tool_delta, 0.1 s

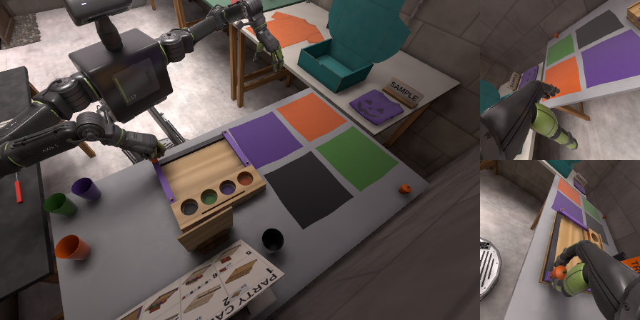R -309 643 451, 1 100 -1, 96 0 28, 23, tips 13 27 124, 23 61 124, 7 68 125, -10 44 56, -23 42 51. L 123 560 889, 0 100 -1, -79 0 62, 96, tips 15 12 123, 21 -106 124, 4 -106 125, -13 -107 122, -28 -104 102. Base. Camera 725, 1 83 56, 100 -1 0

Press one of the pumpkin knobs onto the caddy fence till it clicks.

R500500500500500500485t506536485i498486495m499481492r500500500l500500500 L500500500500500500500
